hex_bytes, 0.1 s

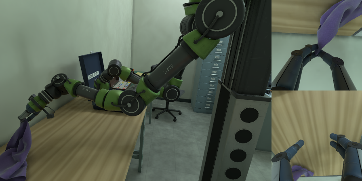R -187 389 906, -7 100 -2, 96 6 -28, 70, tips 0 -43 145, 12 43 146, -12 44 147. L -483 381 682, -69 72 12, -20 -4 -98, 0, tips 0 4 146, 12 -3 147, -12 -3 146. Base. Camera 1356, 1 31 95, 100 -5 0

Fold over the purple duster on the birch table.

80080080080080080072E8008008008008008008008008007B28057B0800800800FFF800800800800800800800800800800800800
